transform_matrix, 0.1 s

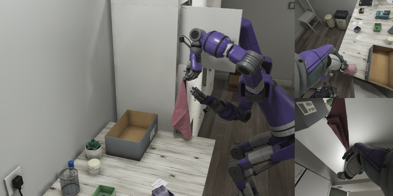R 435 182 232, 75 -3 66, -10 98 15, 50, tips 15 15 125, 21 79 125, 4 80 125, -13 80 122. L 448 364 377, 46 -14 -88, 58 -70 42, 0, tips 13 -51 123, 23 -51 126, 4 -48 126, -13 -46 122. Camera 165 1802 947, 29 -86 -43, -95 -32 -1
right matrix: 0.654 -0.097 0.750 0.435 0.176 0.984 -0.026 0.182 -0.736 0.149 0.661 0.232; gripper: 0.050; thumb: 0.015 0.015 0.125; index: 0.021 0.079 0.125; middle: 0.004 0.080 0.125; ring: -0.013 0.080 0.122
left matrix: 0.668 0.583 0.463 0.448 0.705 -0.695 -0.142 0.364 0.239 0.421 -0.875 0.377; gripper: 0.000; thumb: 0.013 -0.051 0.123; index: 0.023 -0.051 0.126; middle: 0.004 -0.048 0.126; ring: -0.013 -0.046 0.122

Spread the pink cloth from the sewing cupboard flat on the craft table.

right matrix: 0.365 -0.254 0.896 0.438 0.521 0.853 0.030 0.187 -0.772 0.456 0.443 0.216; index: 0.021 0.079 0.126
left thumb: 0.020 -0.082 0.104; index: 0.018 -0.027 0.114; middle: 0.005 -0.036 0.119; ring: -0.012 -0.047 0.122
